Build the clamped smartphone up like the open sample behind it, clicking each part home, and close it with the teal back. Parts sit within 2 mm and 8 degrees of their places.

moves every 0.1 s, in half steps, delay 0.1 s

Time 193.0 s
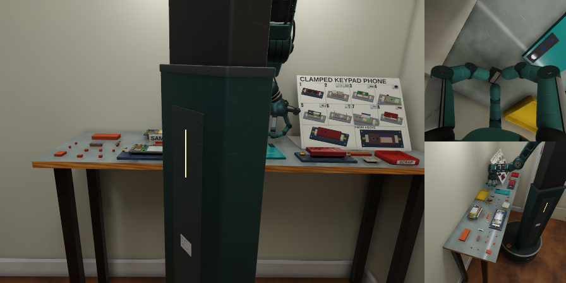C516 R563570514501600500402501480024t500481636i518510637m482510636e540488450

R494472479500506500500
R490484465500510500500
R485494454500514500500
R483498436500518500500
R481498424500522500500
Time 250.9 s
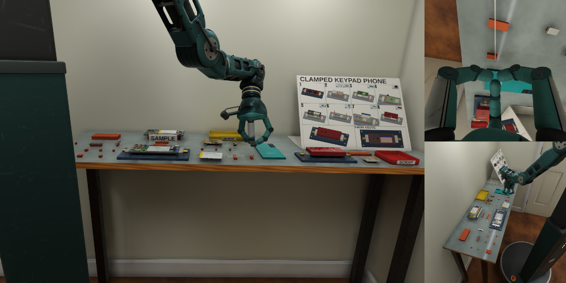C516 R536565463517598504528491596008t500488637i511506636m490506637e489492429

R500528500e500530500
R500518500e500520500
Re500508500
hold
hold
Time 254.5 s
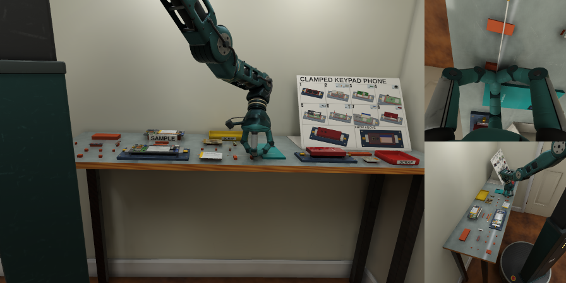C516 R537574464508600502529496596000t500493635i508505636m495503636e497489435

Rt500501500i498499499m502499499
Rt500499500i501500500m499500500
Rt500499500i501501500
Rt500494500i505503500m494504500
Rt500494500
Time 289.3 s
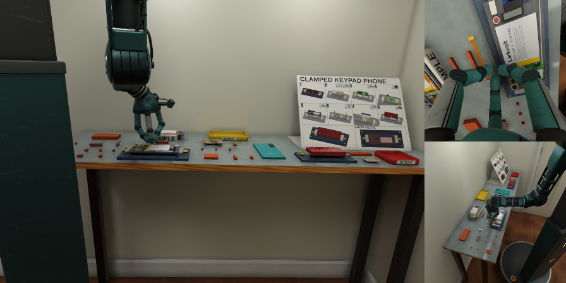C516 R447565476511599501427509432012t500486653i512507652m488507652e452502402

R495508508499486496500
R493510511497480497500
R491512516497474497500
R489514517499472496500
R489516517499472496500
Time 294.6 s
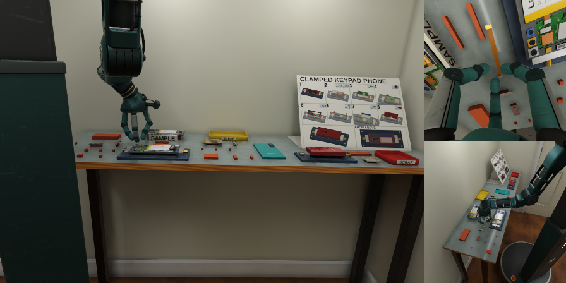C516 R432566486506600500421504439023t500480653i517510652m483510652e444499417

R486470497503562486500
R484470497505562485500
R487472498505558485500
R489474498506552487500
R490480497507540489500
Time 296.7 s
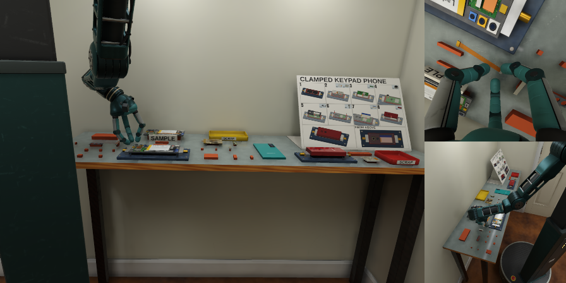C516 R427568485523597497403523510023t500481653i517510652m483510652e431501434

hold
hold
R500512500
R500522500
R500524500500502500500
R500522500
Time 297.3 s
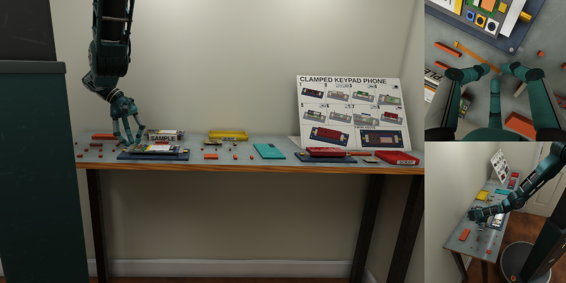C516 R427571485523597497403523510023t500481653i517510652m483510652e430500435

R501524497m500500501
R501528497t500503500i500500502m500500502
R503528497498500501500t500505500i498499502m504498502
R504528494t500505500i500500503m500500503
Rt500505500i501500503m500500503
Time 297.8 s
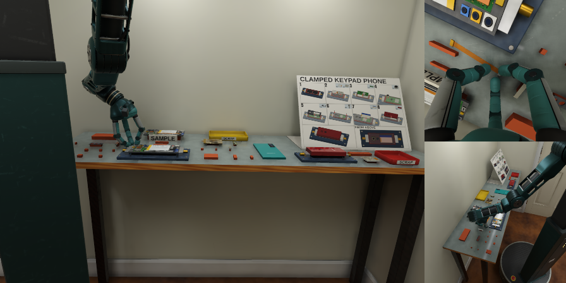C516 R427572486522598499403522511014t500483653i512507650m488507650e429498437

Rt500501500i505503503m496503503
Rt500504498i500500501m500500501
Rt500508495i494496497m507496497
Rt500513493i487493493m513493493
Rt500510494m513492493
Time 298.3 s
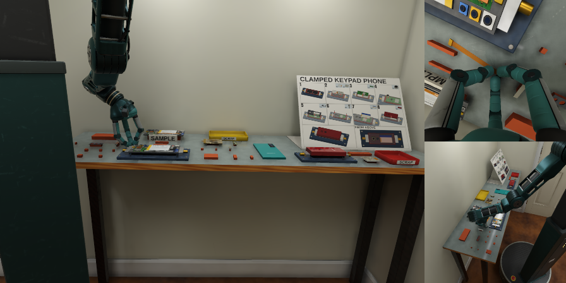C516 R426572486522598499403522511007t500488652i510506649m490506649e429498437

hold
Rt500498501i494496498m507496498
Rt500492504i501501502m499501502
hold
Rt500497501i498499500m502499500
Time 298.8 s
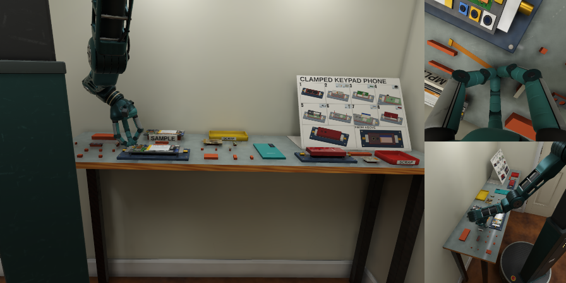C516 R426572486522598499403522511005t500492650i510506649m490506649e429498437

Rt500506497i492495497m509495497
Rt500511494i487492493m514492493
hold
Rt500505497
Rt500498501i494496498m507496498
Rt500492504i501501502m499501502
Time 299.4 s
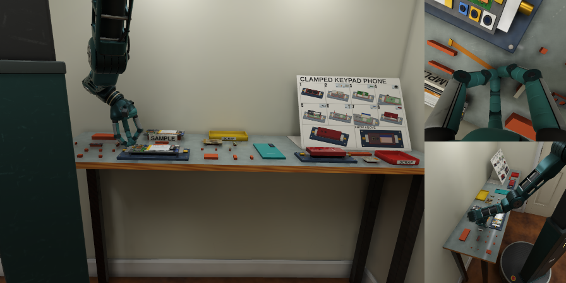C516 R426572486522598499403522511002t500496647i510506649m490506649e429498437

hold
Rt500497502i498499501m502499501
Rt500506497i492495497m509495497
Rt500511494i487492493m514492493
hold
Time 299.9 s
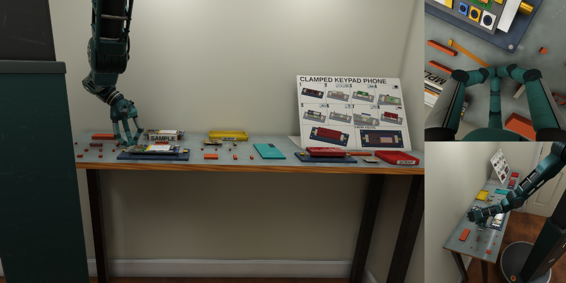C516 R426572486522598499403522511004t500493649i510506649m490506649e429498437

Rt500505497
Rt500498501i494496498m507496498
Rt500492504i501501502m499501502
hold
Rt500497501i498499500m502499500
Rt500506497i492495497m509495497
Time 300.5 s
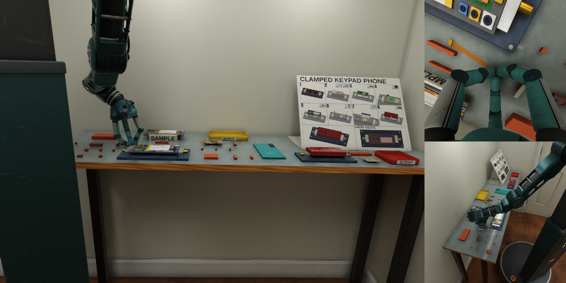C516 R426572486522598499403522511007t500489651i510506649m490506649e429498437

Rt500511494i487492493m514492493
hold
Rt500505497
Rt500498501i494496498m507496498
Rt500492504i501501502m499501502
hold
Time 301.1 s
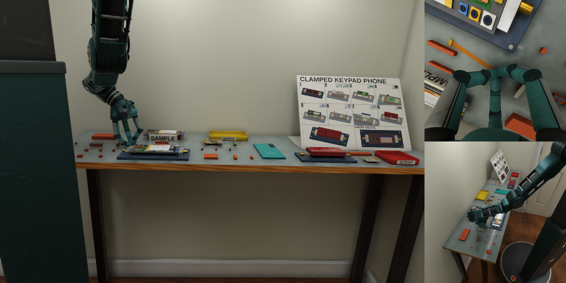C516 R426572486522598499403522511002t500496647i510506649m490506649e429498437

Rt500497502i498499501m502499501
Rt500506497i492495497m509495497
Rt500511494i487492493m514492493
hold
Rt500505497
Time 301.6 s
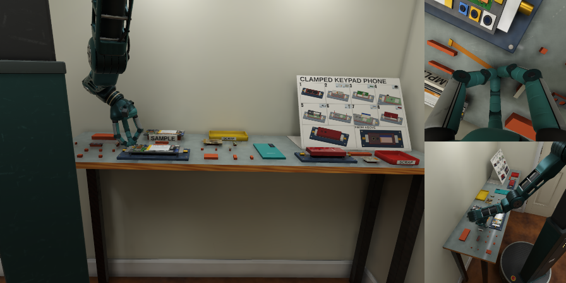C516 R426572486522598499403522511002t500496648i510506649m490506649e429498437

Rt500498501i494496498m507496498
Rt500492504i501501502m499501502
hold
Rt500497501i498499500m502499500
Rt500506497i492495497m509495497
Rt500511494i487492493m514492493
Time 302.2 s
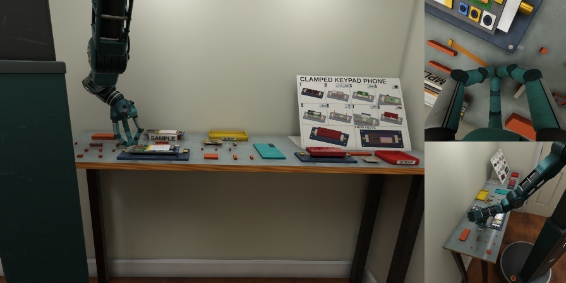C516 R426572486522598499403522511006t500490650i510506648m490506649e429498437

hold
Rt500505497
Rt500498501i494496498m507496498
Rt500492504i501501502m499501502
hold
Rt500497502i498499501m502499501
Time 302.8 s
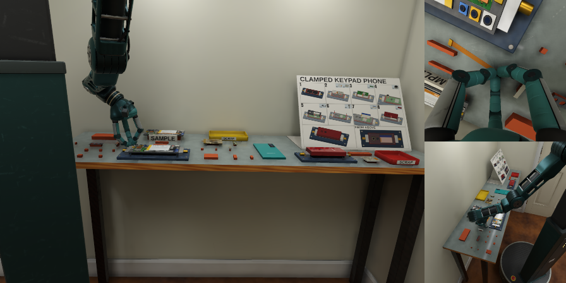C516 R426572486522598499403522511005t500492650i510506649m490506649e429498437

Rt500506497i492495497m509495497
Rt500511494i487492493m514492493
hold
Rt500505497
Rt500497501i494497498m506497498
Rt500492504i501501502m499501502
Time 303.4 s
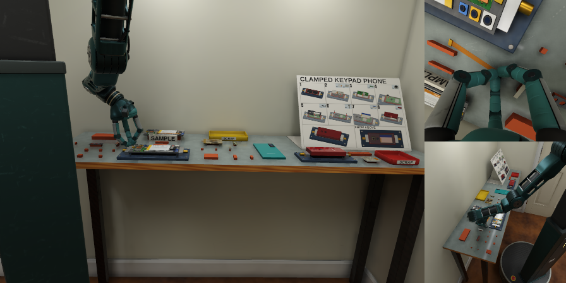C516 R426572486522598499403522511002t500496647i510506649m490506649e429498437

hold
Rt500497502i498499501m502499501
Rt500506497i492495497m509495497
Rt500511494i487492493m514492493
hold
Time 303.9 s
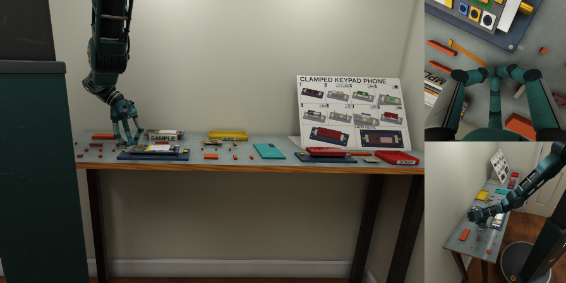C516 R426572486522598499403522511006t500491650i510506649m490506649e429498437

hold
Rt500498501i494496498m507496498
Rt500492504i501501502m499501502
hold
R505522492t500499500i495497499m505497499
R504516494t500516490i480488487m520488487
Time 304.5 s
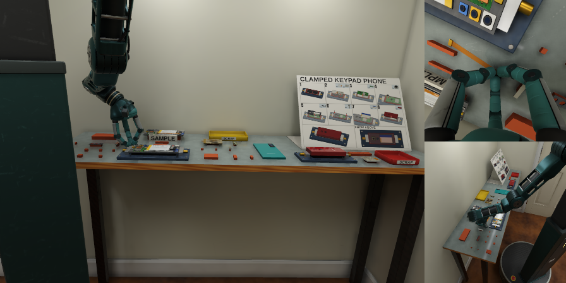C516 R426572486522598499403522511006t500490651i510506649m490506649e429498437

R503510497t500529478i467481470m534481470
R502504499t500528476i462478460m538478460
R500498500t500518486i465480468m535480468
R500494500t500510493i471483476m529483476
R500494500t500506495i475485480m525486481
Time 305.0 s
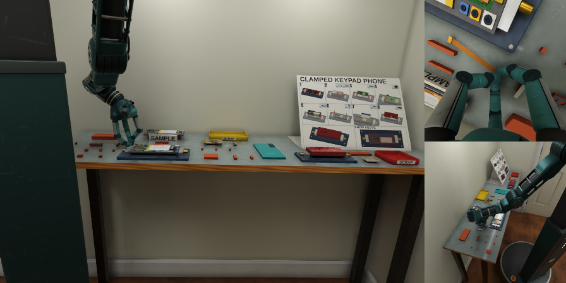C516 R426572487522598497403522511000t500503643i510506649m490506649e429498437

Rt500499499i482490487m517490488
Rt500486505i497498498m502499499
R500500500t500477507i509505503m490506504
Rt500478508i511506504m488507505
Rt500487504i511506504m488507505
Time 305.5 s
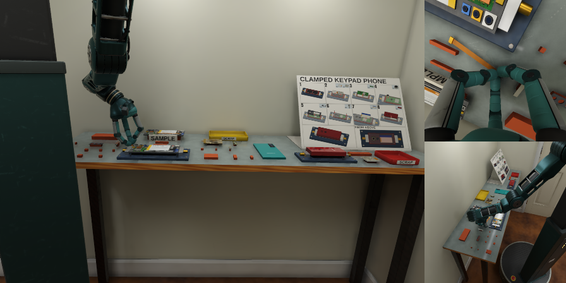C516 R426571487522597497403522511006t500490648i510506649m490506649e429498437

R500500500i505503502m495503502
R500494500
R500488500
Rt500501501
Ri499499499m501499499
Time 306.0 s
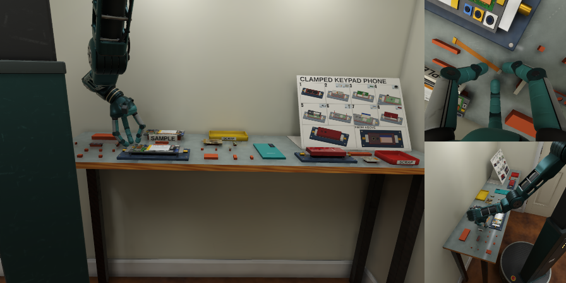C516 R426570487522597497403522510029t500477652i520511653m480512653e429498436

hold
hold
R500498500
R500488500e501492497
R500474500e501476497
R500462500e500464500
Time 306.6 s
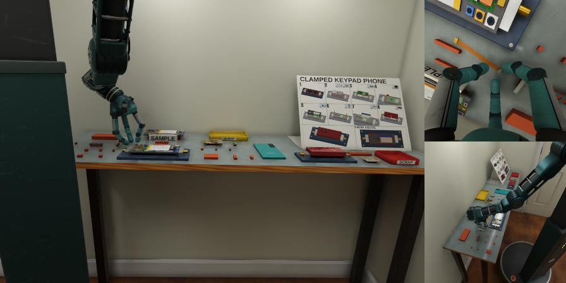C516 R426568487522597497403523511027t500478653i519511652m481511652e429498436

R499460498e500460500
R499468498e500462500
R500482500e500476500
hold
hold
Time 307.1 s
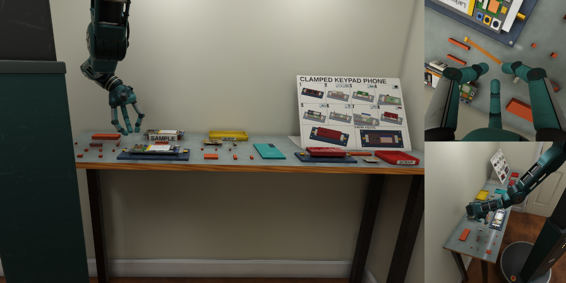C516 R426560487522597497403522510027t500478653i519511652m481511652e429489436

hold
Rt500494502i505503502m495503502
Rt500476505i521512505m479512505
Rt500457504i540523504m460523504
Rt500448498i547527498m454527498
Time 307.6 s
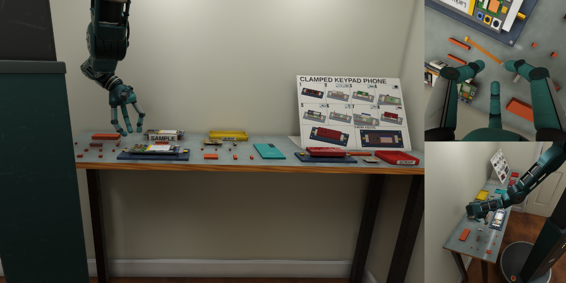C516 R426560487522597497403522511041t500471655i524514655m475514655e429489436

Rt500462495i536521495m464521495
Rt500478495
hold
hold
hold
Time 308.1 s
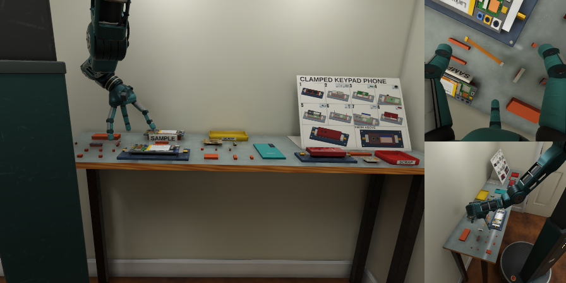C516 R426560487522597497403522511148t500416653i572542653m427542653e429489436

hold
Rt500503500i499499500m501499500
Rt500511500i494497500m506496500
R502500499t500512500i490494500m510494500
Rt500510500i490495500m509495500
R502500499500502500500t500507499i491495499m509495499
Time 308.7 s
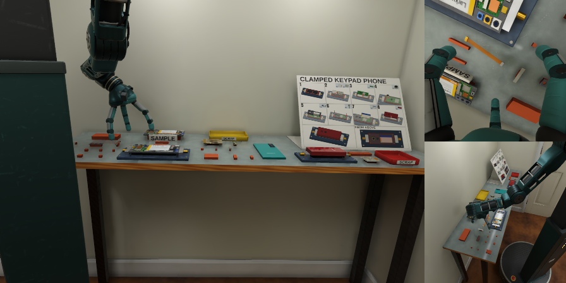C516 R426560487522597497403522510136t500425653i567539653m433539653e429489436

Rt500505500i491495500m509495500
Rt500504500i490495500m509495500
Rt500505500i490494500m510494500
Rt500507500i490494500m509495500
Rt500508500i490494500m509495500
